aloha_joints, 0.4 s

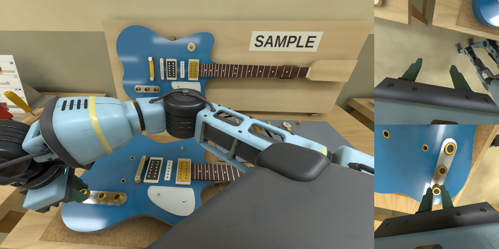R joints 114 -11 -84 76 -95 96 2, 432 143 930, 0 0 -100, -100 8 0, 20. L joints 127 85 -77 126 104 -107 8, 354 400 1031, 0 0 -100, -59 -81 0, 70. Torso joints 396. Base. Head -32 45. Camera 187 -43 1302, 60 -37 -71, -53 -85 0
[2.214, 1.475, -1.350, 2.204, 1.815, -1.871, 0.134, 0.63, 1.991, -0.190, -1.464, 1.335, -1.654, 1.674, 0.027, 0.19, 0.396, 0.000, 0.000, 0.000, -0.557, 0.785]

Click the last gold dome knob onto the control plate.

[2.214, 1.475, -1.350, 2.204, 1.815, -1.871, 0.133, 0.63, 1.960, -0.189, -1.493, 1.335, -1.679, 1.643, 0.026, 0.10, 0.396, 0.000, 0.000, 0.000, -0.555, 0.785]
